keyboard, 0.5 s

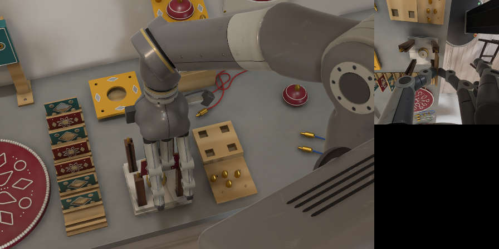R -48 913 561, -4 99 -13, 29 -11 -95, 0, tips 0 -11 175, 30 95 176, 0 10 177, -30 108 170. Base. Camera 1931, 1 82 57, 100 -1 0

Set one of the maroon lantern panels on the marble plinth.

> a4 f28 s1 i1 l4
